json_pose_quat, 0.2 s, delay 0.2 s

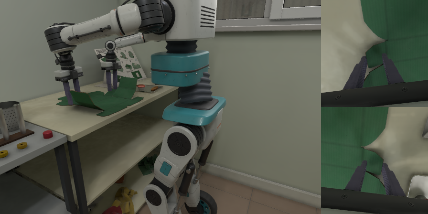R 567 -128 821, 0 5 -100, 0 -100 -5, 41. L 566 160 821, 0 -5 -100, 1 -100 5, 41. Base. Camera -336 837 1143, 47 -82 -33, -87 -50 -1
{"right": {"position": [0.567, -0.128, 0.821], "rotation": [0.026, -1.000, 0.001, 0.000], "gripper": 0.041}, "left": {"position": [0.566, 0.160, 0.821], "rotation": [0.025, 1.000, 0.005, 0.000], "gripper": 0.041}, "base": [0.000, 0.000, 0.000]}

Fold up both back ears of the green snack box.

{"right": {"position": [0.567, -0.136, 0.799], "rotation": [0.082, -0.997, -0.002, -0.001], "gripper": 0.040}, "left": {"position": [0.566, 0.168, 0.799], "rotation": [0.081, 0.997, 0.002, 0.001], "gripper": 0.040}, "base": [0.000, 0.000, -0.001]}
